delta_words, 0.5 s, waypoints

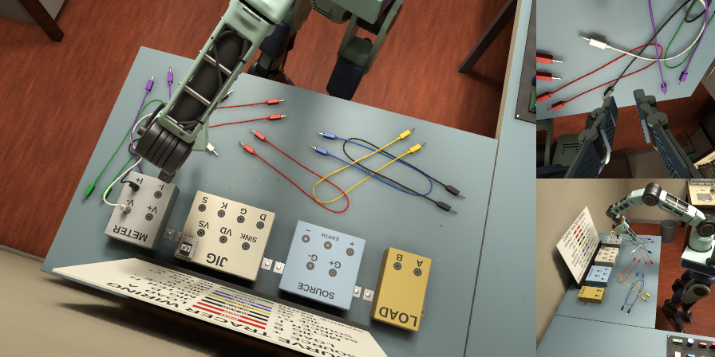R -169 838 395, -3 83 56, -100 -6 4, 26. Base. Camera 1772, -1 95 30, 100 1 0

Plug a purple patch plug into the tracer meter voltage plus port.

R right 41 down 5 away 40 tipaway 16 ccw 4 tipright 3
